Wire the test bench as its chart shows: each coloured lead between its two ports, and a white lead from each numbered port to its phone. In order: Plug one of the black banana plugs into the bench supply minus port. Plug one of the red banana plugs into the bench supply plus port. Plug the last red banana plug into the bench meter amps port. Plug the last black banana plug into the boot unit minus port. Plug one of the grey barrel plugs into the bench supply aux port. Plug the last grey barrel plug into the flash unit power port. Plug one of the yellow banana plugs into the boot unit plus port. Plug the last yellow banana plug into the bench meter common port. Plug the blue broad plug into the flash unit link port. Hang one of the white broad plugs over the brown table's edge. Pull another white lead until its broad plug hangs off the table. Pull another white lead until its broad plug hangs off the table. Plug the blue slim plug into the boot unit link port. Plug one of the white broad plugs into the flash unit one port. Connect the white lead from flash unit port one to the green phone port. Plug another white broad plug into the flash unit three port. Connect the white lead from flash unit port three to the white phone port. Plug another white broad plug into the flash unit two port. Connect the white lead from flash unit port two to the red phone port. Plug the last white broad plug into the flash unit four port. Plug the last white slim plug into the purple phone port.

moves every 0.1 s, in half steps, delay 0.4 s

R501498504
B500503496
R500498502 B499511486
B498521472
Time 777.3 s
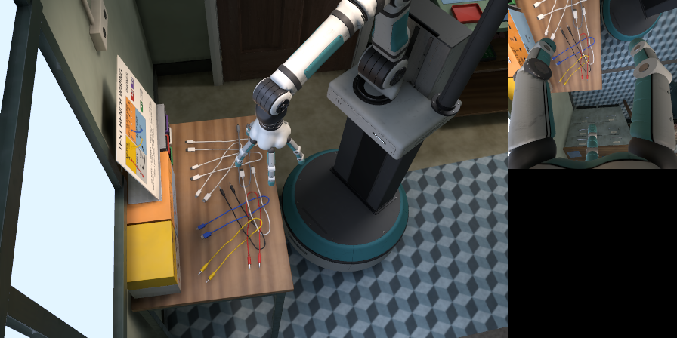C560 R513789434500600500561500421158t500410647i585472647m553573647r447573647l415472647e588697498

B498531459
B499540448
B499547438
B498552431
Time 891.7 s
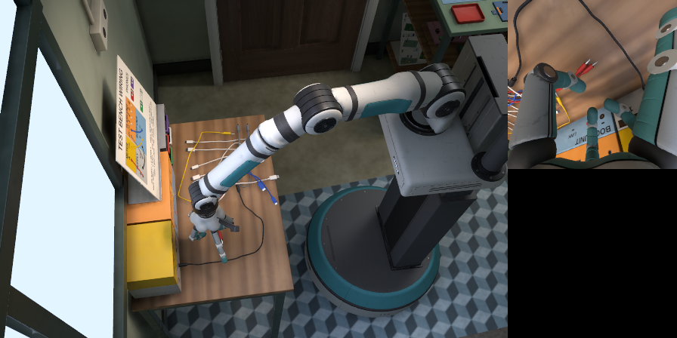C560 R466872412501600500401501487038t500472634i613464629m515521632r485521632l388463630e541744436

R502506502
hold
hold
hold
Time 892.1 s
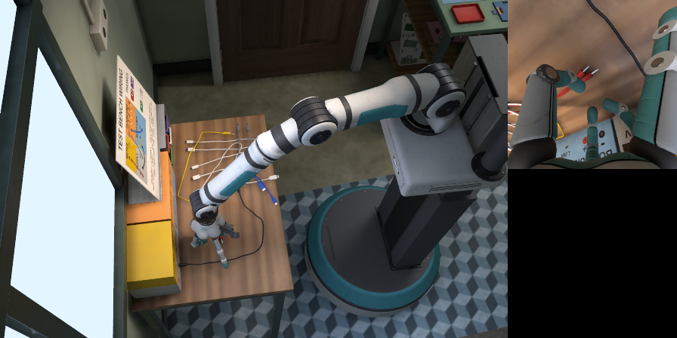C560 R467882412501600500401501487036t500473633i612464630m515520633r485520633l389464631e541753435

hold
hold
R502498500
R502496500
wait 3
R502510502
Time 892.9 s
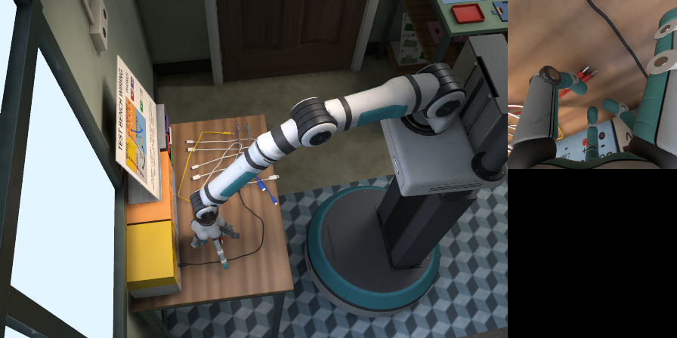C560 R466882412500600500401500487035t500474632i613464629m515520633r485520633l389464631e541753435

R501522504
R503530504498498500500
R503530504
R502526502
R502520502
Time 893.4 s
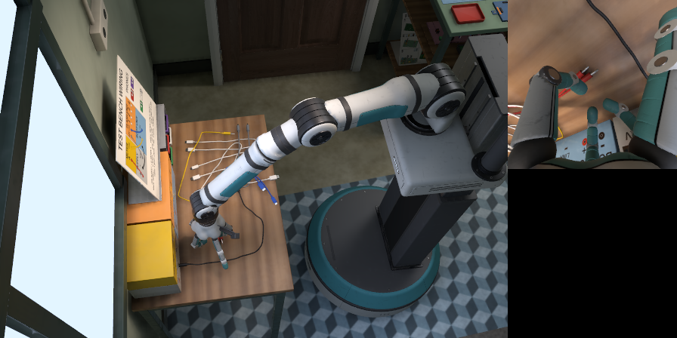C560 R466883411500600500401500487035t500474632i613464629m515520633r485520633l389464631e540754435

R502514502
R504514502
R504512502t500497504
hold
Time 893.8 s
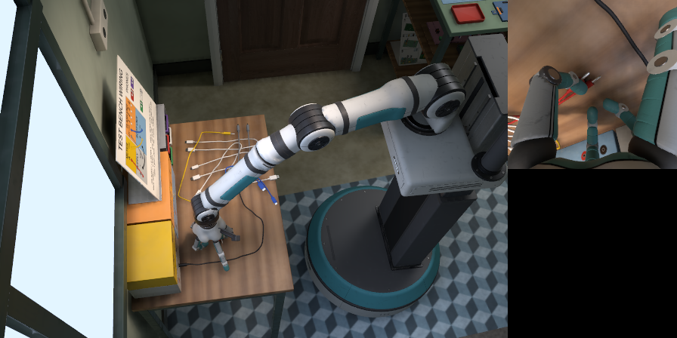C560 R466890412501600500401500486034t500475631i613464629m515520633r485520633l389464631e540761436

Rt500494507
hold
Rt500493508
Rt500492509
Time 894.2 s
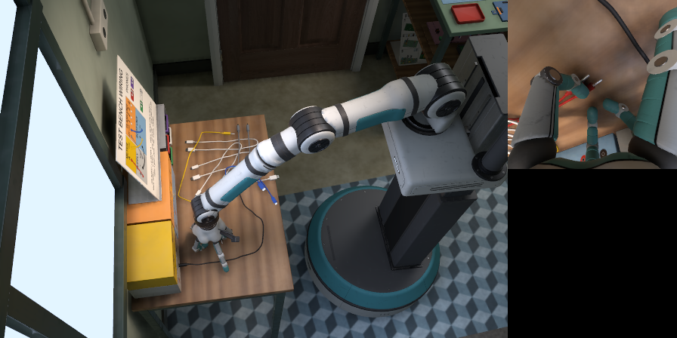C560 R466891412501600500401500486032t500478628i613464629m515520633r485520633l389464631e540763436

Rt500491509
R506510503t500490510
R506510503t500496506m498497500r502497500
Rt500500504m497496500r503496500
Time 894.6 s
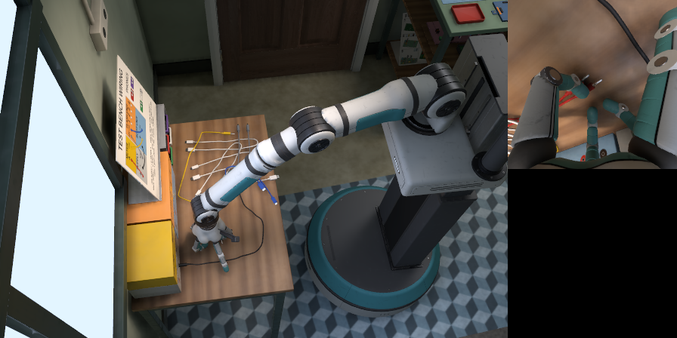C560 R466891412501600500401501486032t500478628i613464629m515520633r485520633l389464631e540763436

Rt500501503m497496500r503496500
Rm497495500r503496500
Rt500499504m497495500r503496500
Rt500499505m497495500r503496500
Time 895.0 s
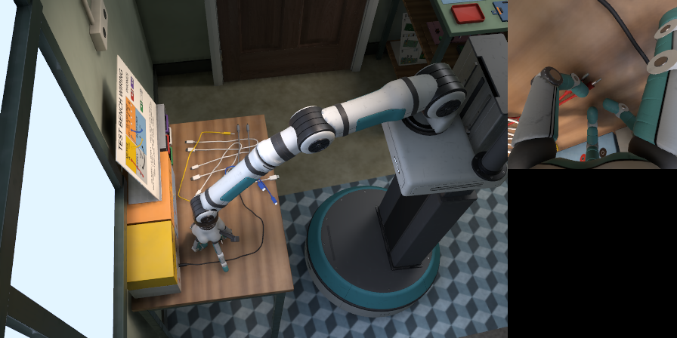C560 R466891412501600500401501486032t500478630i613464629m514520633r486520633l389464631e540763436

Rt500499505m497495500r503495500
Rt500499505m496495500r503495500
Rt500499505m496495500r503495500
Rt500499505m496495500r503495500
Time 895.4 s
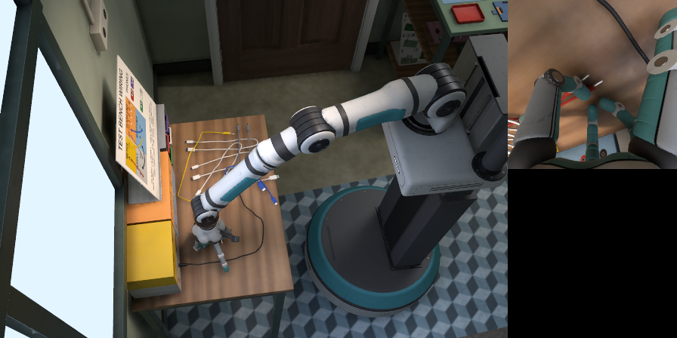C560 R466891412501600500401501486021t500482628i613464629m511515633r489515633l389464631e540763436

Rt500499505m496495499r504495499
Rt500499505m495494501r504495500
Rr505495501
Rt500499505
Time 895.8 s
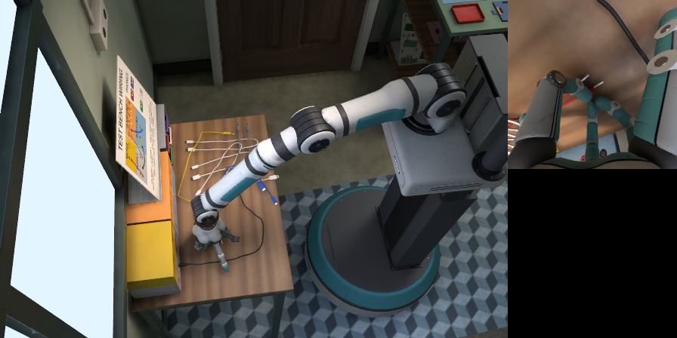C560 R466891412501600499401500486010t500486628i613464629m507509634r492510633l389464631e540763436

Rt500499506
Rm496499498
Rt500499506m497499498
Rt500500505
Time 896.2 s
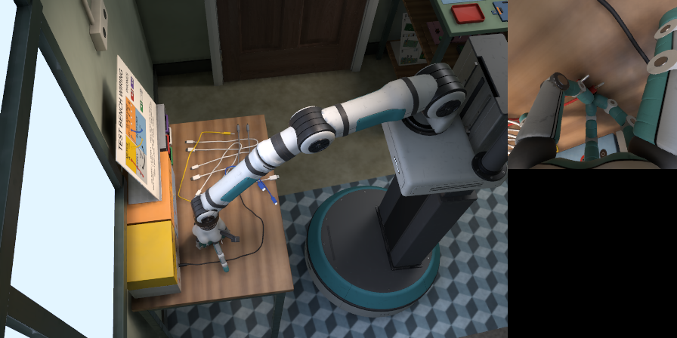C560 R466891412500600500401500486001t500490627i613464629m505504636r493505636l389464631e540763436

hold
Rt500500504r503497497
Rt500500504
Rt500500504
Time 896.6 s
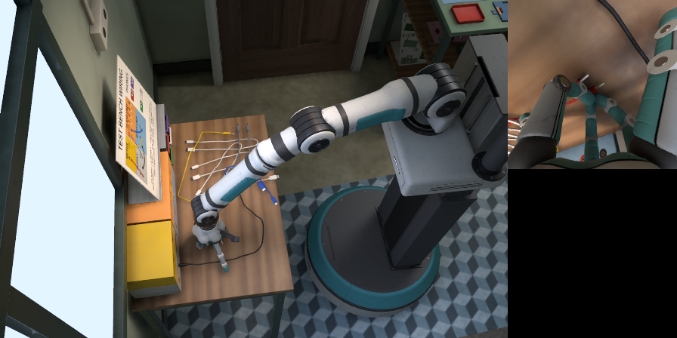C560 R466891412500600500401500486000t500493628i613464629m506505638r494505637l389464631e540763436

Rt500501504
Rt500499504
Rt500499502i499500501m495493494r506493494l499500499
Rt500503498i495501505m492489490r508489490l502500502
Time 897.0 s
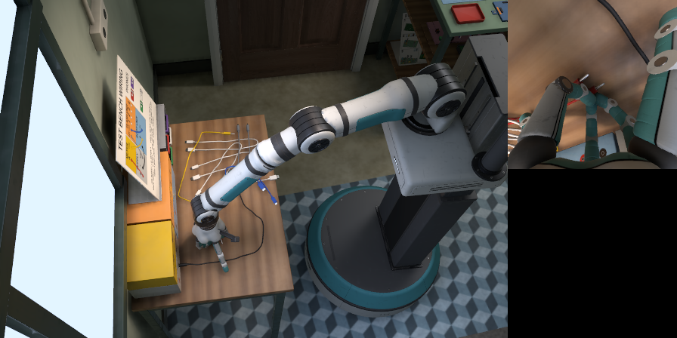C560 R466891412500600499401500486000t500495629i613464629m506506638r494506638l389464631e540763436

Rt500507495i494502505m489485486r511485486l505501504
Rt500508494i494502505m489485485r511485485l507502506
Ri494502505m488485485r512485485l507502505
Ri494502505l506502505
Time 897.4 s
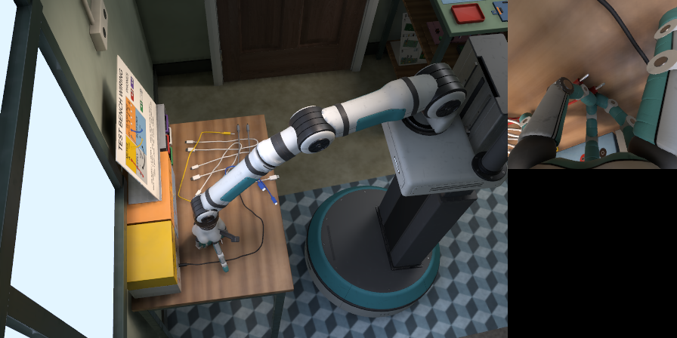C560 R466891412500600499401500486000t500496629i612464629m506506638r494507638l389464631e540763436

Ri494502505m488485485r512485485l506502504
Rt500507497i494502504l506502504
Rt500502502i495501503m487489487r512489487
Rl506502504
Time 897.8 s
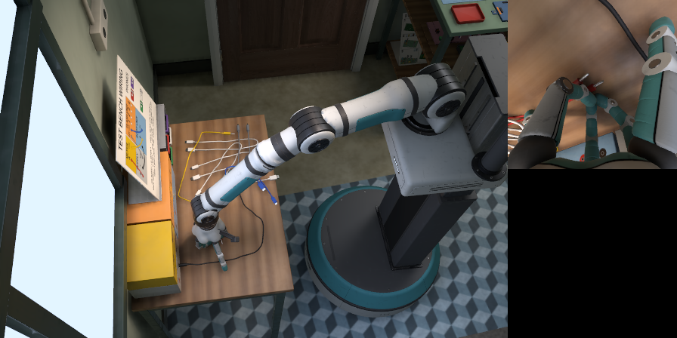C560 R466891412500600499401500486000t500496627i606466636m506506638r494506637l395466636e540763436

R502498502500500500500t500501502i493502504l506502504
Rl506502504
Ri493502504l506502504
Ri493502504l506502504
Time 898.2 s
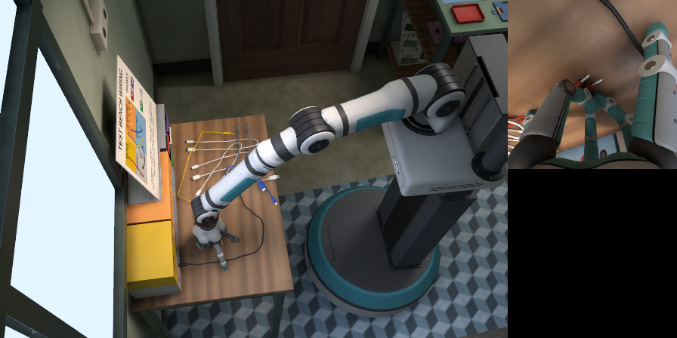C560 R466891412500600500401500486000t500501623i602467638m506501636r494502636l396466637e540763436

R502498502
Rl507502504
Ri493502504l507502504
hold
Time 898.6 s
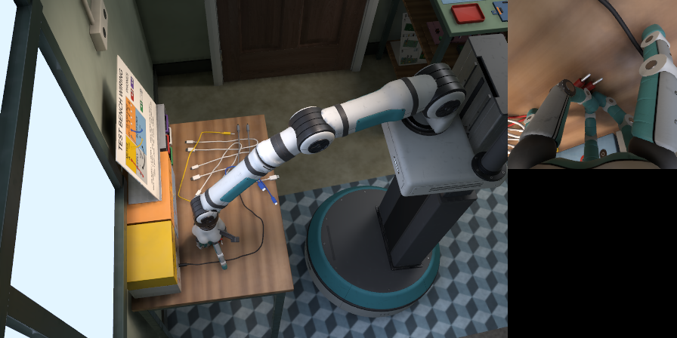C560 R466891412501600500401501486000t500501623i600468639m506501636r494502636l398467638e540763436

Rt500501501i495502503m489490487r512489487l505502503
Rt500496504i499501501m493495490r507495491l501501501
Rt500483508i505499497m502508495r498508495l494498496
Rt500479509i510497493m508516498r491517497l490497493
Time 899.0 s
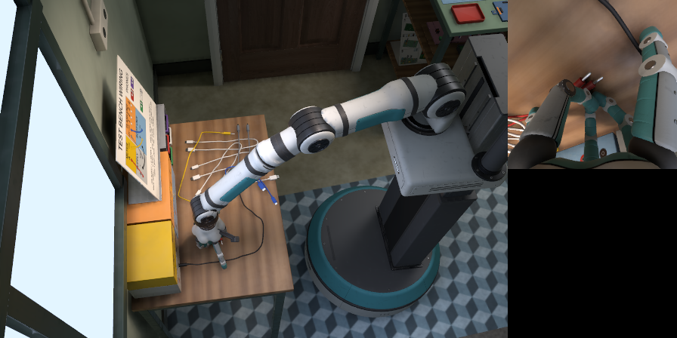C560 R466891412501600500401501486000t500501623i597468641m506501636r494502636l401468640e540763436

Rt500475511i510497493m510518498r492516499
Ri509497493m507514500r493513500l489497491
Rt500487504i508497493l493498494
Rt500490504m501504500
Rt500491504r499502500
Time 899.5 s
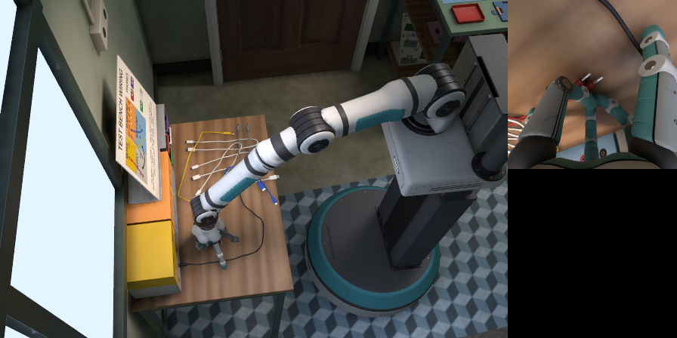C560 R466891412501600500401501486012t500487628i603467637m510510633r490511632l395466636e540763436

hold
Rt500494505
hold
hold
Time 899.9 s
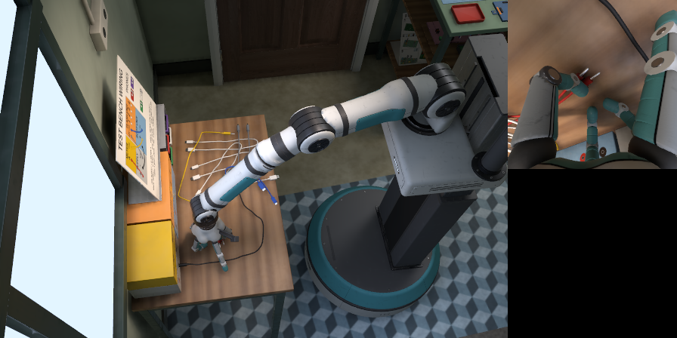C560 R466890412501600500401501486034t500475630i611464630m515520633r485520633l387463630e540763436

Rt500495506
hold
R508498503
R510488503t500495505
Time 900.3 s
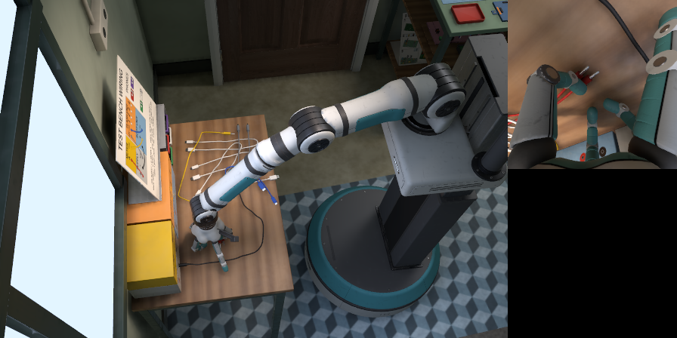C560 R466890412501600500401501486036t500473631i613463629m515521633r485521633l387463629e540763436

R508466503
R504442502t500500501
R500438500t500504498
R502454502t500505497
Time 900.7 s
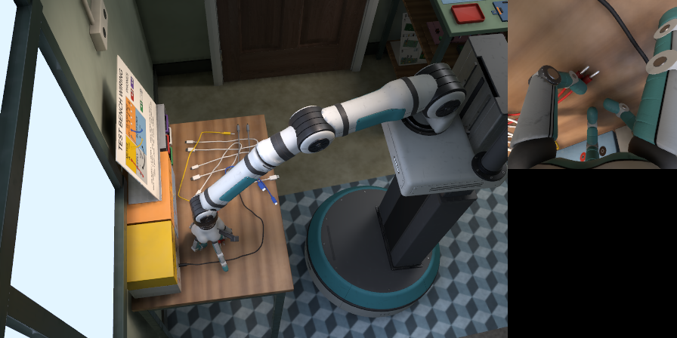C560 R466890412501600500401501486037t500473633i613463629m515521633r485521633l387463629e540762436

R502476502t500504497
R502490502t500502498
hold
hold
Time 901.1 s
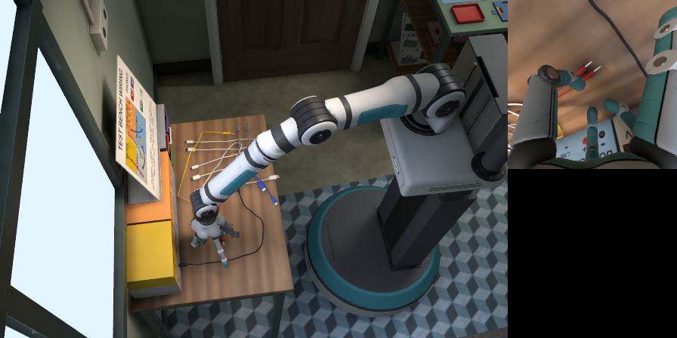C560 R466880412500600500401500486039t500470636i613463629m515521633r485521633l387463629e541751436

hold
R502510500500498500500
R504526497500496500500
R507542495500494502500
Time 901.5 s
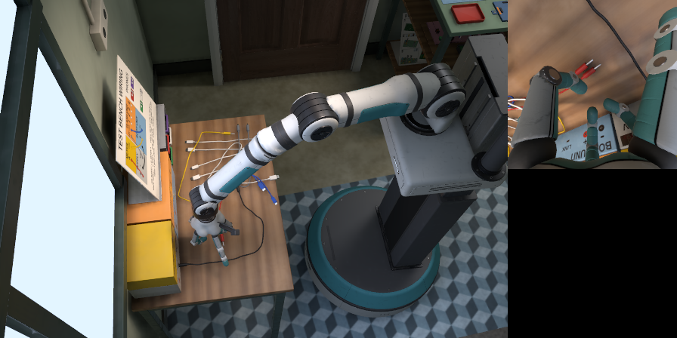C560 R466877412500600500401500486036t500474633i613463629m515521633r485521633l387463629e541749436

R505546495498494502500
R504542497
R502530500500498500500
R504520500
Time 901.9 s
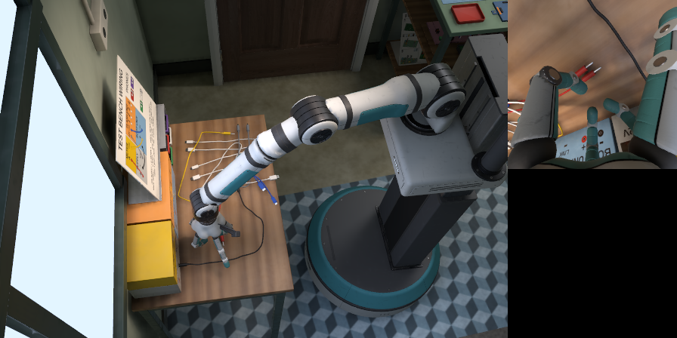C560 R467883411500600500401500483036t500474633i613463629m515521633r485521633l387463629e541753435

R508514503
R512512503
R514512504
R510512503
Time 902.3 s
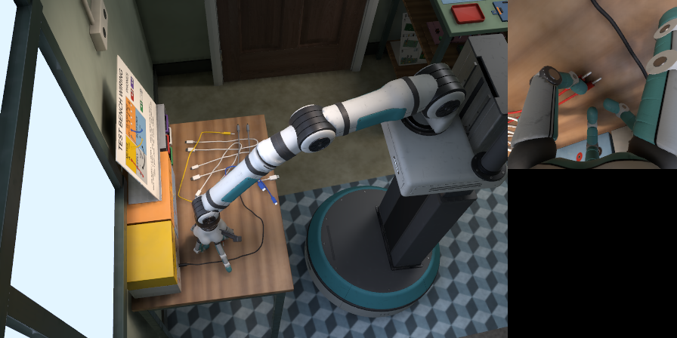C560 R467890410500600500402500481035t500475632i613463629m515521633r485521633l387463629e541761435

R508510503t500495505
R508510503500500502500t500494506
Rt500493507
Rt500492508
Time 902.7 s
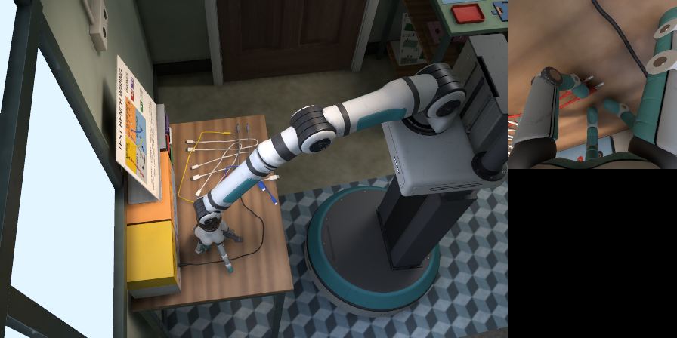C560 R468891410500600500402500481033t500478629i613463629m515521633r485521633l387463629e541760435

Rt500491508
Rt500490508
R508510503t500489508
Rt500495506m499498500r501498500
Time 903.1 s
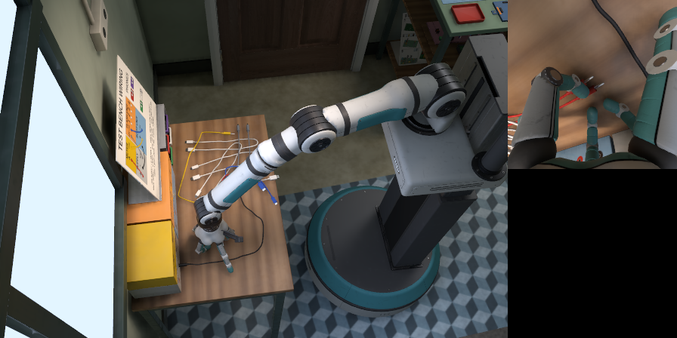C560 R468891410500600500402500481033t500479629i613463629m515521633r485521633l387463629e541760435

Rt500501503m497496500r503496500
Rt500502502r503496500
Rt500502502m497496500r503496500
Rt500495503m497496500r503495500
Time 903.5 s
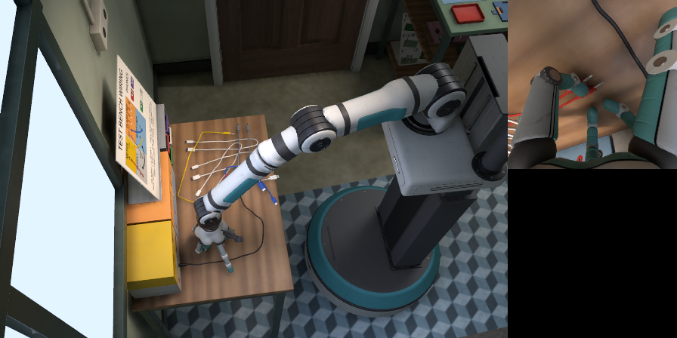C560 R468890410500600500402500481034t500476631i613463629m515521633r485521633l387463629e541760435

R506508503m497496500r503496500
Rm497496500r503495500
Rm497496499r504495499
Rm497496499r504495499
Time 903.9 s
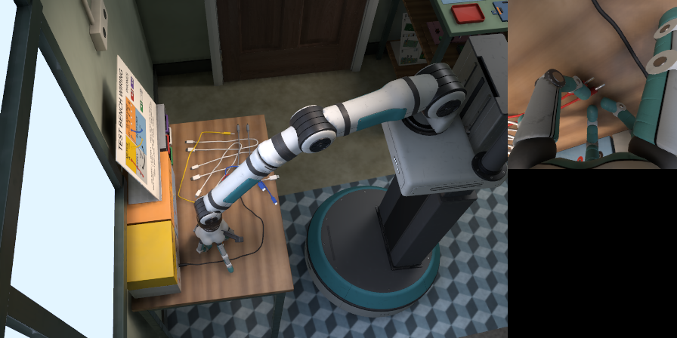C560 R469891410500600500402500481024t500482629i613463629m512517633r488517633l387463629e541760435

Rm497496500r504496500
Rm497496500r503496500
Rm497496500r503496500
Rm496496500r504495501
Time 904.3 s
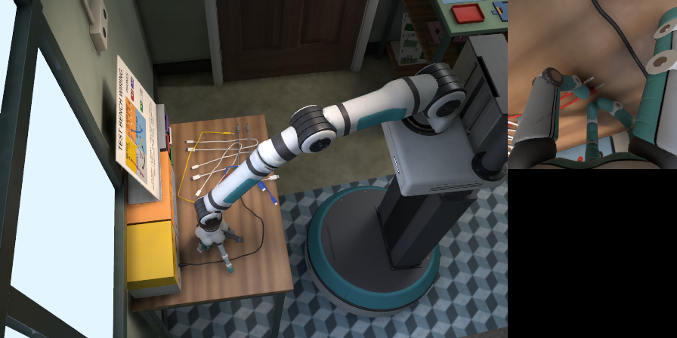C560 R468891410500600500402500481017t500480629i613463629m509512633r492511633l387463629e541760435

Rm496496500r504495501
Rt500496504m496496501r503497500
Rt500500502i499501501m496497496r504497495l501500501
Rt500505499i494502505m493494491r507494491l504501503
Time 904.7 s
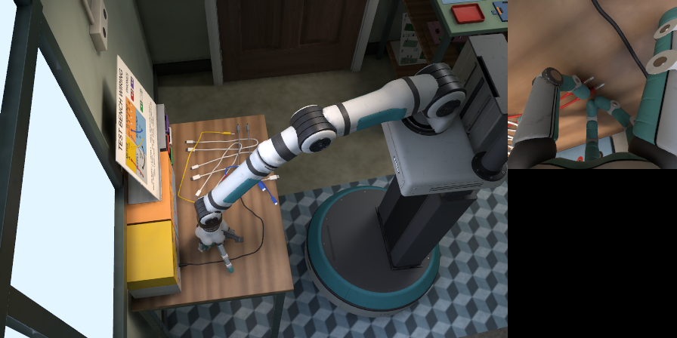C560 R468891410500600500402500481011t500480629i613463629m507508633r494507634l387463629e541760435

Rt500509497m491491488r510491488l506502506
Rt500508497i494502505m491492489r511491489l506502505
Ri494502505m491493491r510491491l506502505
Rt500503500i494502505m490494492r511492493l506502505
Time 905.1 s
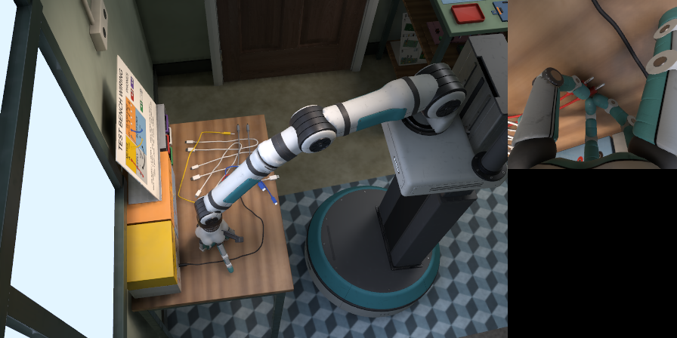C560 R469891410500600500402500481005t500482628i611464630m506504633r494503633l388464630e541760435

Ri494502504
Rt500504500i494502504m489493492r511492492l506502505
Rt500504499i494502504r511492491l506502505
Rt500505498i493502504m489493491
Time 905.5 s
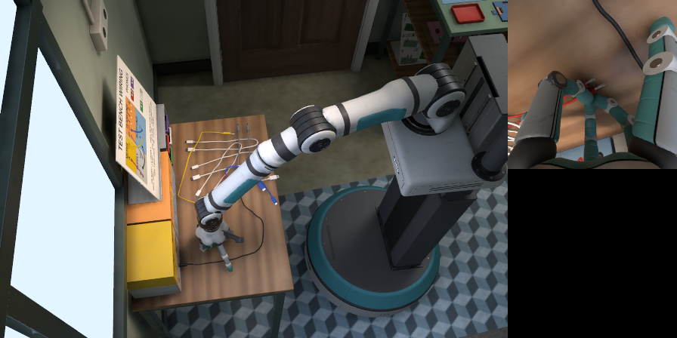C560 R469891411500600500402500481000t500488625i605466636m506501631r495500632l392465633e541760435

R506506501m488492491r511491490l507502505
R505506491i493502504
R504506480r511491489l507502505
R505508474t500506497i494503504m488492491
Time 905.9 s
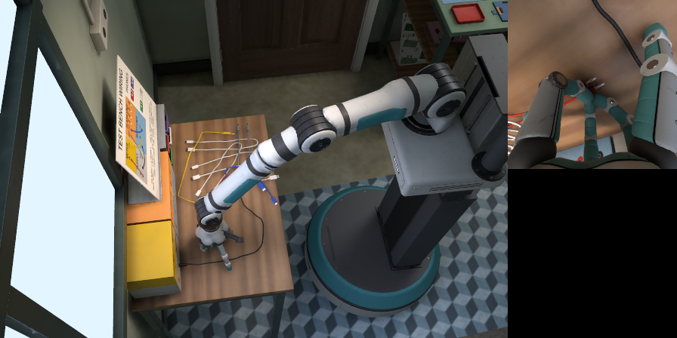C560 R468891410500600500402500481000t500488627i601467639m506500632r496500633l393465635e541760435

R505508472i494503503m488492490r512491488
R506508470i494503503
R503510476t500507496i494503503
R503510488t500507495i497503502
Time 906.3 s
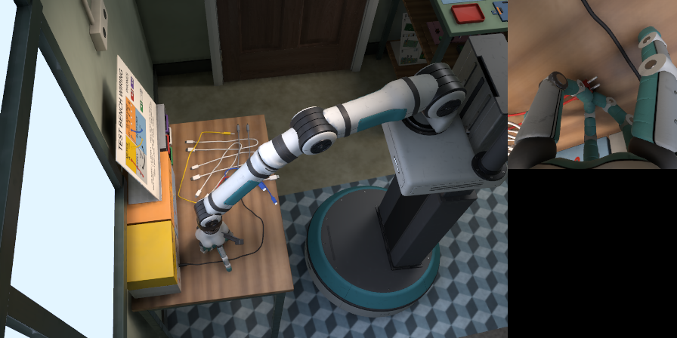C560 R469891408500600500402500481000t500487628i596467641m506499633r495499634l394466636e541761434

hold
Ri498504502l506502505
R502498502500500500500
hold
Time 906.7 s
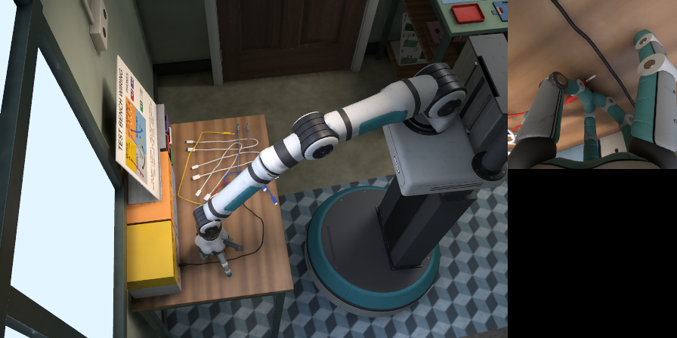C560 R469891403501600499402501481000t500487629i591467643m506499634r495499634l394465635e542763431

hold
hold
hold
Rl505502504
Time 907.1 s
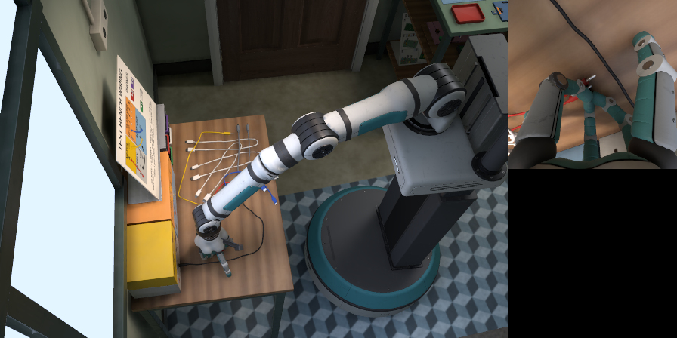C560 R469890403502600498402502480000t500487629i591469644m506499634r495499634l395465636e542764432

hold
R502496500
R502486500
R502470502i500501500m491493491r510492489l503501502
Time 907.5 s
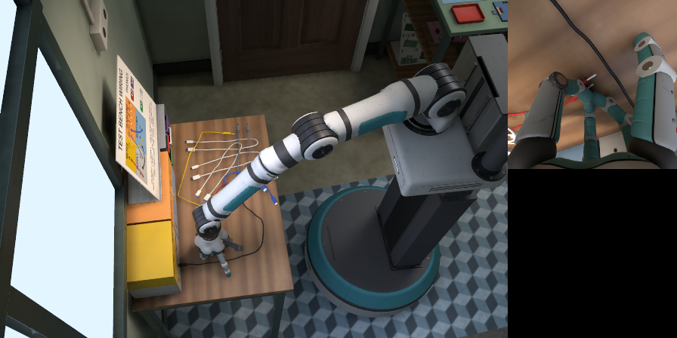C560 R469890403502600499402501480000t500487629i591470644m506499634r495499634l395466636e542763431

R502452502t500501499i509497495m498502496r503502494l497499497
R502448502t500493503i516495490m504514499r494514498l490497491
R502458502t500490504i521493485m509517499r491517499l488496490
R502474502m508515501
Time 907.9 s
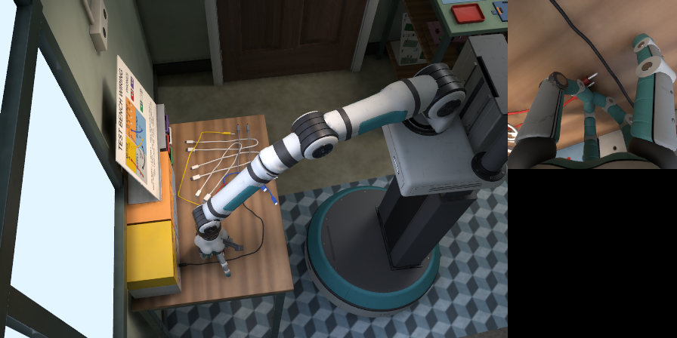C560 R469888402501600499402501480000t500487629i590471645m506499634r495499634l400467640e542760431

R502488502m505510501r495510501
Ri503499498l494498495
hold
Ri501500500r500502500
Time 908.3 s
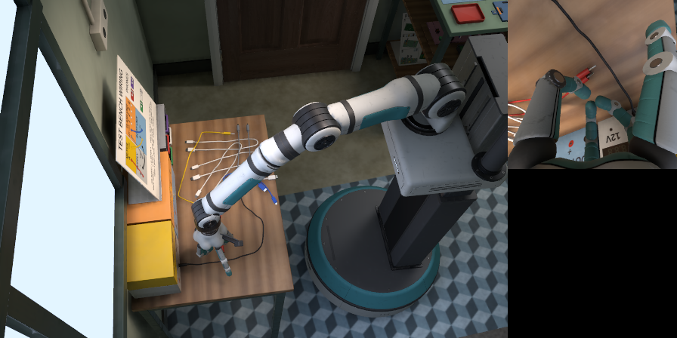C560 R469879402501600499402501480022t500479632i609465632m512513632r488513632l394465635e542751431

hold
Rl499500499
Rl499500499
hold
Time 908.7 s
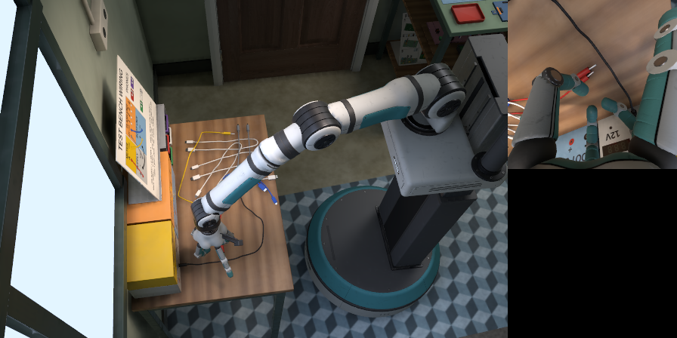C560 R469879402501600499402501480029t500477633i612463629m514518633r486518633l389464631e542751431

R502496502500506500500t500497500m501503500r498502500
R504496502502516500500t500494500m504505500r496505500
R506494503504532500500t500491501m505508501r494508501
R507494505508556501500t500489505m507509505r494509505
R509492505510574503500t500489508m507509508r493509508
R509492505511582505500t500489511m507510512r493510512
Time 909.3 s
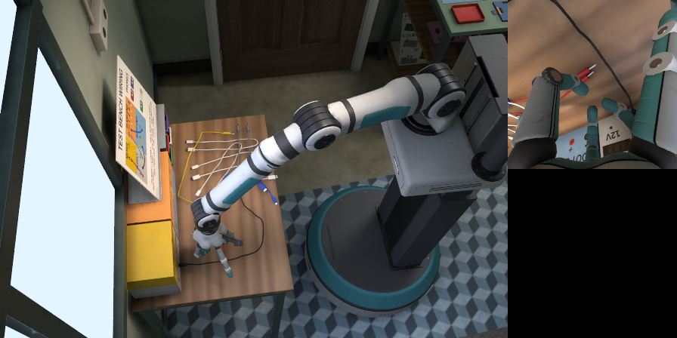C560 R469879403501600499401501484032t500476633i613463629m514519633r486519633l387463629e542751431

R509490505511584505500t500491509m504506508r496506508
R509490507511586507500m504505506r496505506
R509490507511588511500
R509492505512588514500
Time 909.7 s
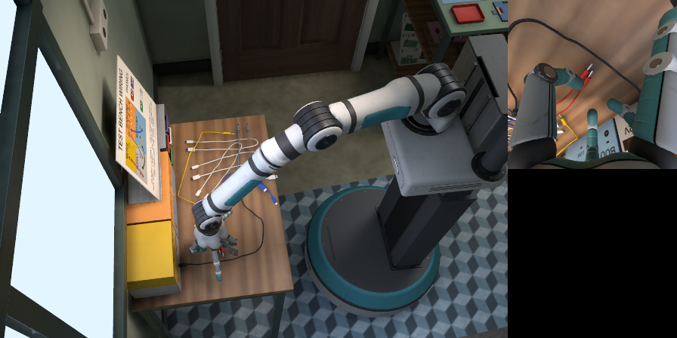C560 R470878403500600505404499528057t500463639i613463629m522529639r479529639l387463629e543749429

R509492505512586516500
R509504505510576515500t500499500
R507518505506560513500
R505528505503536508500
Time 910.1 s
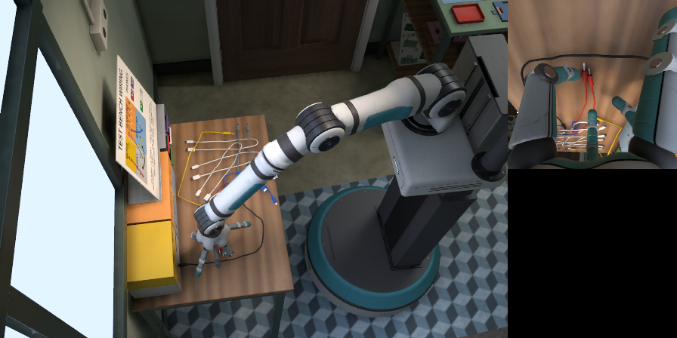C560 R471876404500599512435490576073t500456646i613463629m526536646r474536646l387463629e544748428

R504530502
R502518502
hold
hold
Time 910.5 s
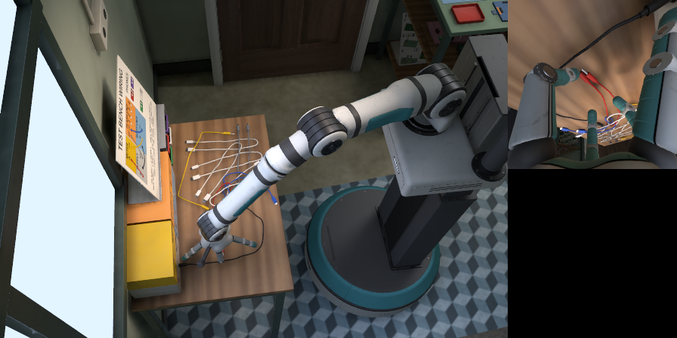C560 R473879405498598520490479597074t500455647i613463629m527536647r473536647l387463629e544752425

hold
R502506500
R502514500
R502516502
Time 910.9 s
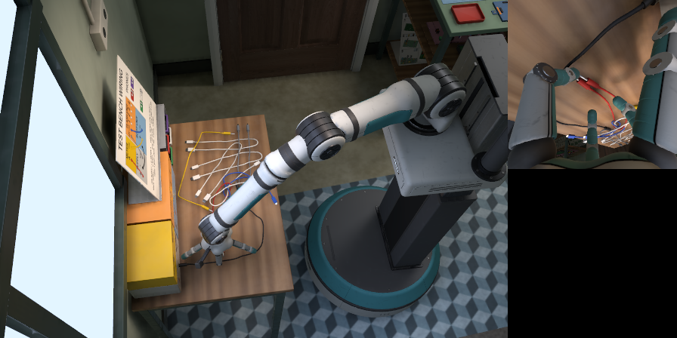C560 R473882406498598521493479598074t500455647i613463629m527536647r473536647l387463629e544754425

R504514502
R502508502500500500500
R501502504
R506498513
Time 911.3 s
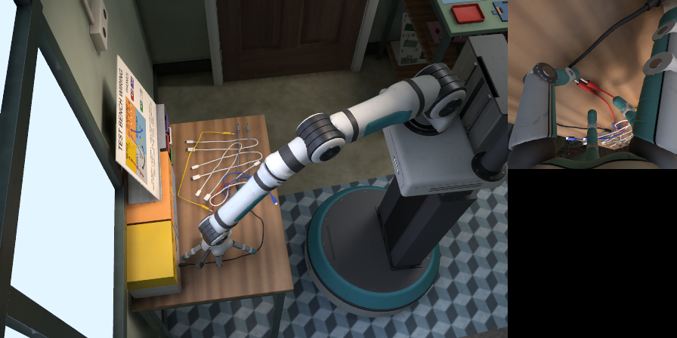C560 R473884405498598521493479598074t500455647i613463629m527536647r473536647l387463629e544756425

R513498522
R519498529
R522498531
R524498533
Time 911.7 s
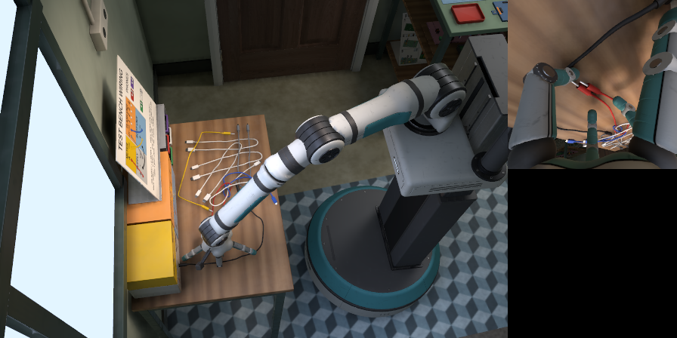C560 R473886406498598521493479598074t500455647i613463629m527536647r473536647l387463629e544758425

R524496535
R522496535
R518498536
R511498540
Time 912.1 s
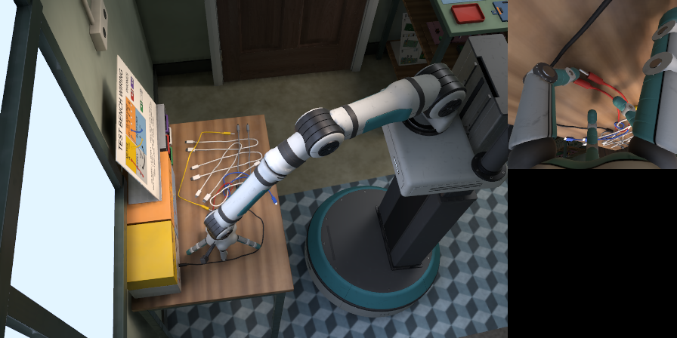C560 R477886413498598521493479598074t500455646i613463629m527536647r473536647l387463629e544751428

R505496539
R502482531
R501464522
R500438514496500500500
